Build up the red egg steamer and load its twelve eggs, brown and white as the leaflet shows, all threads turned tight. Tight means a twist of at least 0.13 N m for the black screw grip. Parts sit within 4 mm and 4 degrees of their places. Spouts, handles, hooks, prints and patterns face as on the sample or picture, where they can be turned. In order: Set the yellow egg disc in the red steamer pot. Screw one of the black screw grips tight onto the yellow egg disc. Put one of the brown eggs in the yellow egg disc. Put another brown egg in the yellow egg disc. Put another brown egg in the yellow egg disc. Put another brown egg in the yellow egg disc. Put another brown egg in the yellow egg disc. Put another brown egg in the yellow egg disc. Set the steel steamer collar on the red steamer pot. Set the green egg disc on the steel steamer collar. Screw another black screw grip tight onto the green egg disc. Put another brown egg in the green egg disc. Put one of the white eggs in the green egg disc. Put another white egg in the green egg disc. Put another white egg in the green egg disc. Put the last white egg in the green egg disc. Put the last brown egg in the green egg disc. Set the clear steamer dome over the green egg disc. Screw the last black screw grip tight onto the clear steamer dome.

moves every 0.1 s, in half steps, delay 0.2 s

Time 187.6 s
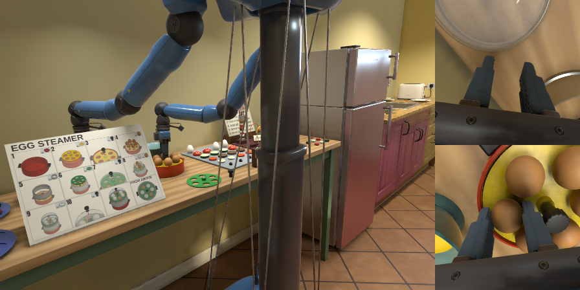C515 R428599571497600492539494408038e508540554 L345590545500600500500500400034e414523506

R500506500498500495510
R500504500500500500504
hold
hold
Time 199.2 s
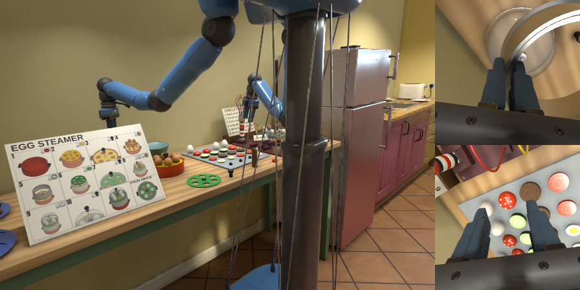C515 R541567637484596525540529413047e582557565 L375567566500600500497500400012e440525526

B499436500
B499436500
L501498498 B499437500
B500438501
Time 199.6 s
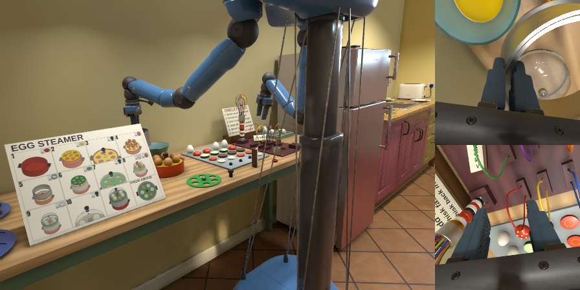C515 R563567656484596524540529413047e604557583 L397567585500600500497500400012e462525544

B500440500
B500443500
B499446500
B499448501
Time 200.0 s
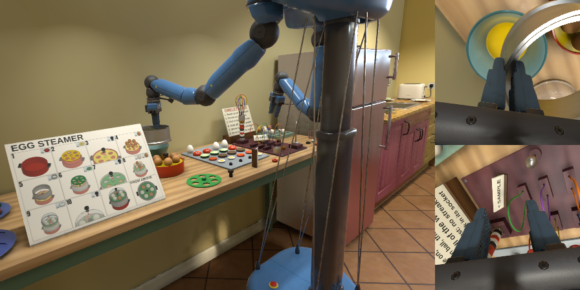C515 R585567673484596524540529413047e626557601 L418567602500600500497500400012e484525562

B500451501
B500455500
B500459500
B499463500
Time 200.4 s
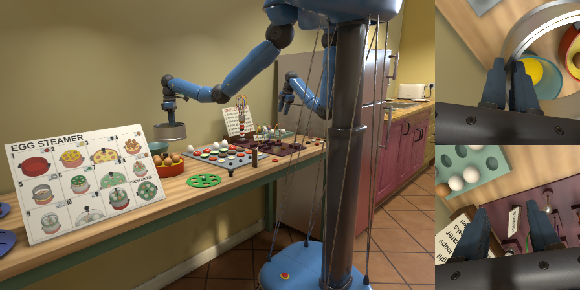C515 R600567686484596524540529413047e644557616 L434567615500600500497500400012e502525577

B500468501
B500473500
B500478500
B499483500
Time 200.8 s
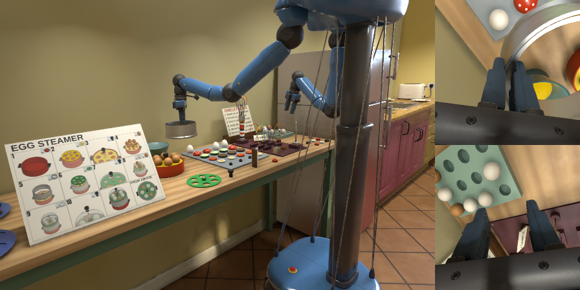C515 R614567698484596524541529413047e657557627 L448567626500600500498500400012e515525587

B500488500
B500493500
hold
hold
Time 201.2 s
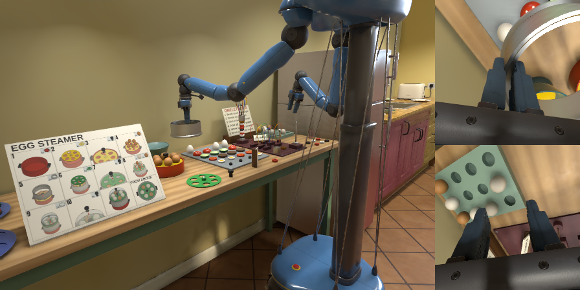C515 R620567703484596524540529413047e663557632 L453567631500600500497500400012e521525593

hold
E514500
E542500
E572500
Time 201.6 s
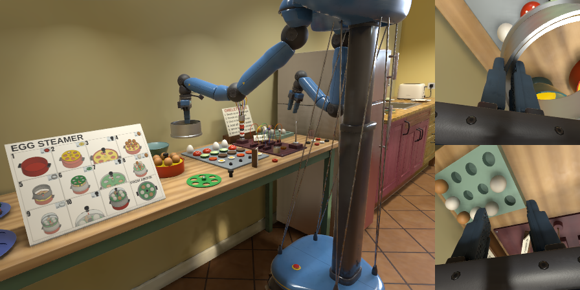C515 R619567702484596524541529413047e663557633 L453567630501600500497500400012e522525593

E589500
E585500
E559500
hold
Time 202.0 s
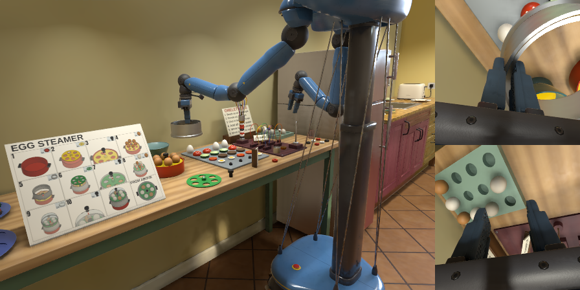C515 R620567703484596524541529413047e663557633 L453567631500600500497500400012e522525593

hold
hold
hold
hold
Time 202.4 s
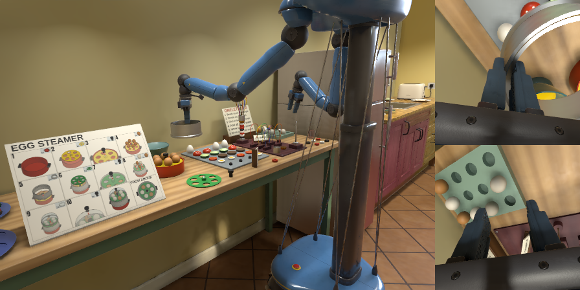C515 R619567702484596524541529413047e663557633 L453567630500600500497500400012e522525593

hold
L500490497
L499482490500502500500
L493486467500508500500
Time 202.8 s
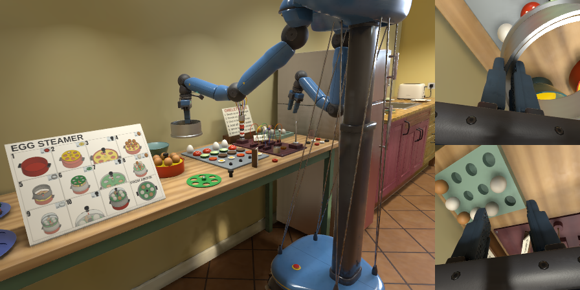C515 R619567703484596524541529413047e663557633 L453567631500600500497500400012e522525593

L486496441500512500500
L480506419499516498500
L477512406497516500500
L475516403498516501500
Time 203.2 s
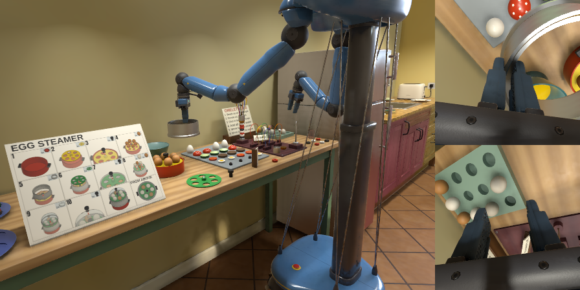C515 R619567703484596524541529413047e663557633 L451565621500600501490501400012e521526589

L476516405498516501500
L477516406497516500500
L477516406497516500500
L477518409500516500500
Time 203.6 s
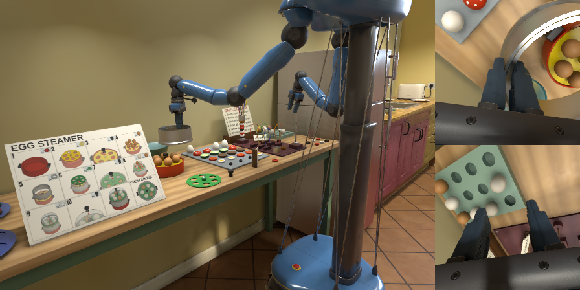C515 R619567702484596524541529413047e663557633 L446569602500600500479501402012e520529579

L479518418500516500500
L485518439498512501500
L491514465498506501500
L498508486
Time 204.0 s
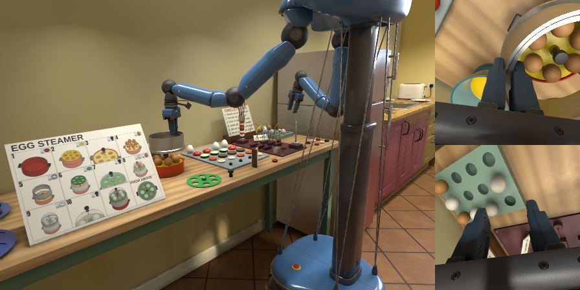C515 R619567702484596524541529413047e663557633 L440574581501600501466501406012e518529570

hold
hold
hold
L503508500498502501500
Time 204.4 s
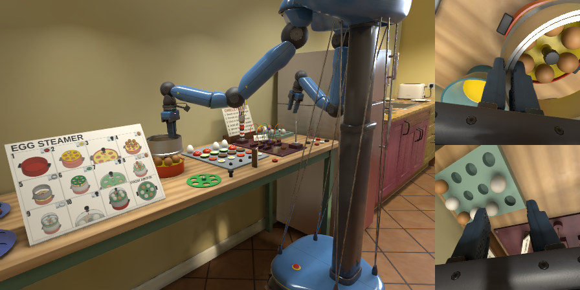C515 R619567703484596524541529413047e663557633 L439575578501600500464500407012e518529568

L503522500
L503536500500500500500
L500544500
L500542500
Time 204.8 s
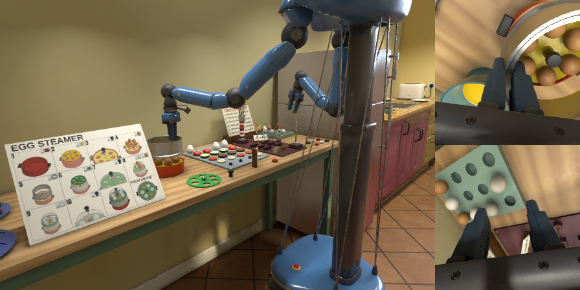C515 R619567702484596524541529413047e663557633 L440578578500600500463500407012e518530568

L500532500
L502524499
L502516499500500500515
L500508500
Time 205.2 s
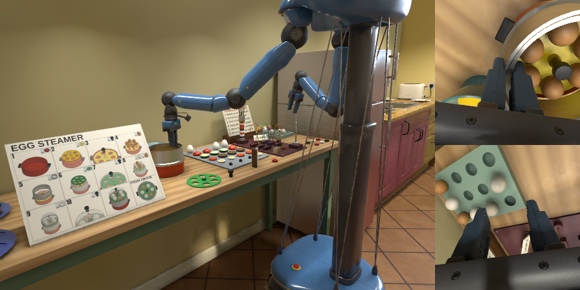C515 R619567702484596524541529413047e663557633 L440587578500600500463500407012e519530568

hold
hold
hold
hold
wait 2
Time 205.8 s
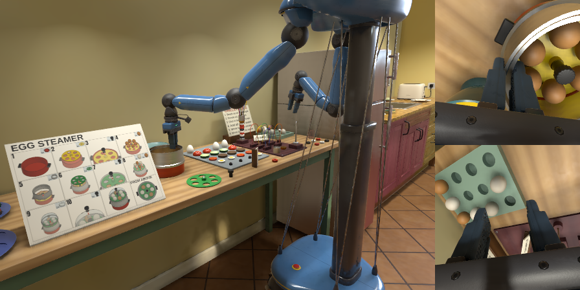C515 R619567702484596524541529413047e663557633 L440589578500600500463500407012e519530568

hold
hold
hold
hold
L502482496500500500512
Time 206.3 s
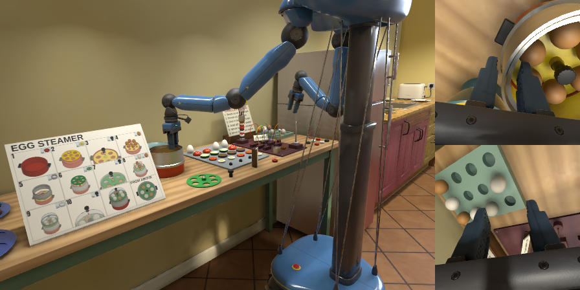C515 R619567702484596524541529413047e663557633 L440590578500600500463500407027e519530568

L503464492500504500500
L506454482500522500500
L508450472500544500500
L510454465500564500500
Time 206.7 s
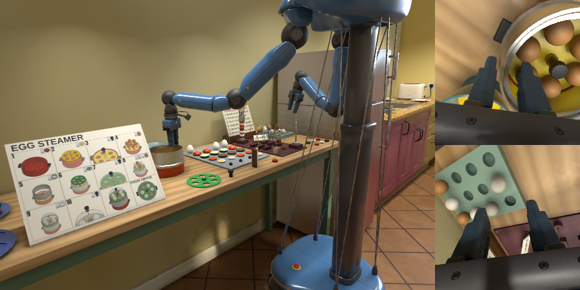C515 R619567703484596524541529413047e663557633 L440584577500600500460500408036e519530567

L511462461500578500500
L512468455500584500500
L512472455500582500500
L511476464500568500500
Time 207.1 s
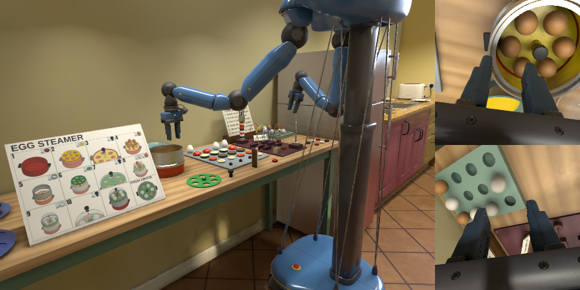C515 R619567702484596524541529413047e663557633 L442576570500600500425500434039e520532564

L508482475500550500500
L504490486499526498500
L502498496
L500500500
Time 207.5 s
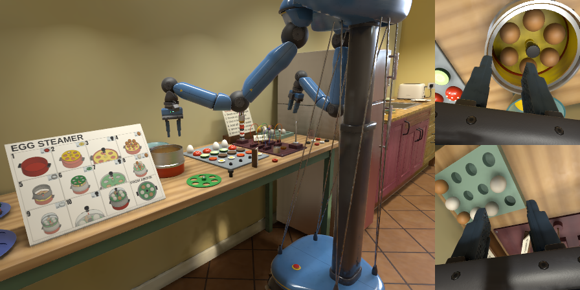C515 R619567702484596524541529413047e663557633 L444570561500600501402500482039e521533560

hold
L502500499
L509506492
L520514480
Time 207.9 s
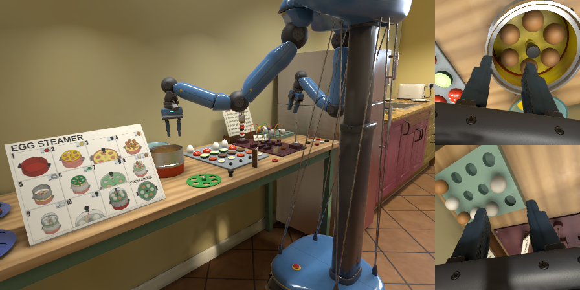C515 R619567703484596524541529413047e663557633 L444570561501600500401501483039e521533560

L537528463
L551540448
L558544442
L560546438
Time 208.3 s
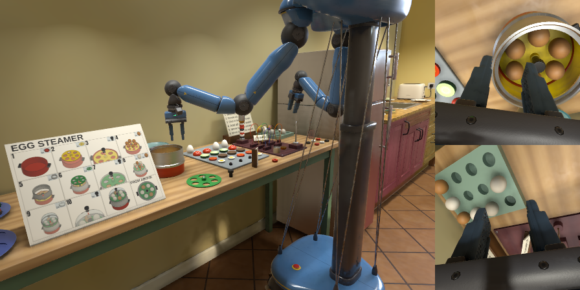C515 R619567703484596524541529413047e663557633 L450575555501600500401501483039e526537558

L563548438
L561546439
L560548441
L560550441
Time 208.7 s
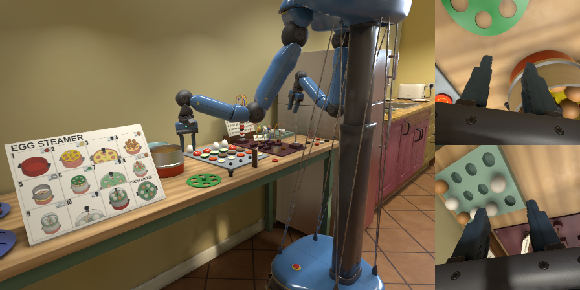C515 R619567702484596524541529413047e663557633 L464585541500600500401500483039e539545554

L554556446
L543560455
L527550474
L511534491
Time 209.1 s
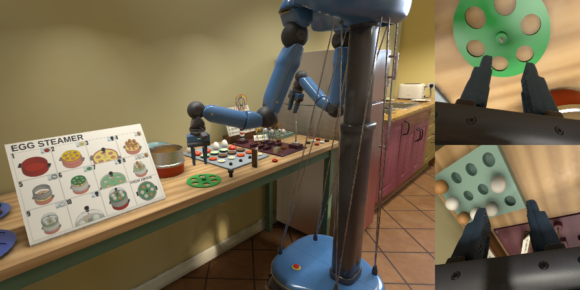C515 R619567702484596524541529413047e663557633 L475596530500600500401500483039e551551551

L502518499
hold
hold
hold
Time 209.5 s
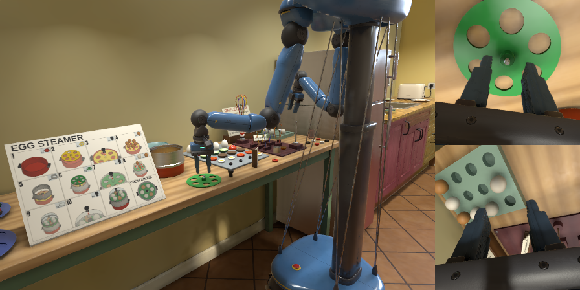C515 R619567702484596524541529413047e663557633 L479604527500600500401500483039e554552551

L502518499
L500536500501500502493
L500538500
L500530500
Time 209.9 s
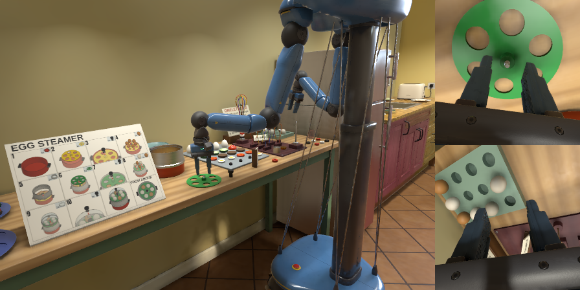C515 R620567702484596524541529413047e663557633 L479607526500600500401500483039e554552551

L500516500498500501494
hold
hold
L500500500500500500493
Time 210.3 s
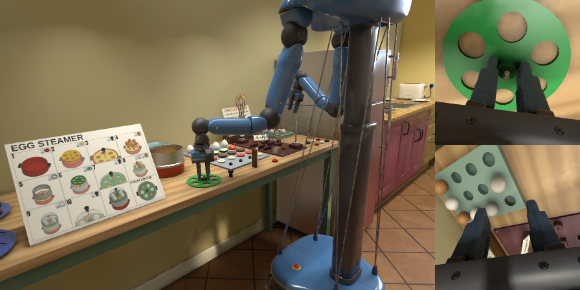C515 R619567702484596524541529413047e663557633 L479612526500600500401500483026e555552551

hold
L500500500500500500493
hold
L500500500500500500493
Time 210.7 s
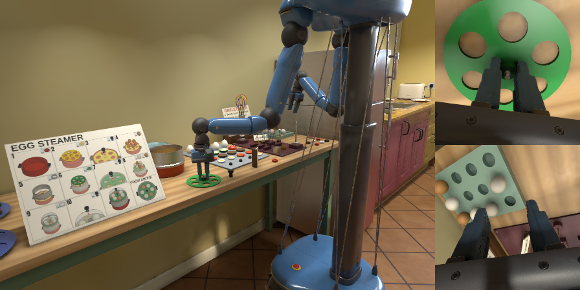C515 R620567702484596524541529413047e663557633 L479612526499600500401500483019e555552551

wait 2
L500482500
L500460500500498500500
L500430500500496500500
L497404503500494500500
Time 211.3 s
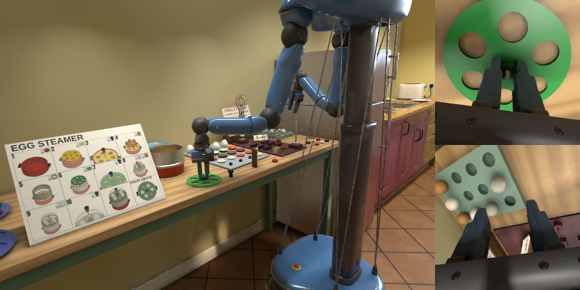C515 R619567702484596524541529413047e663557633 L479611526499600500401499483019e555552551

L486394512502492499500
L470400523502492499500
L446422539500492500500
L427448553500492500500
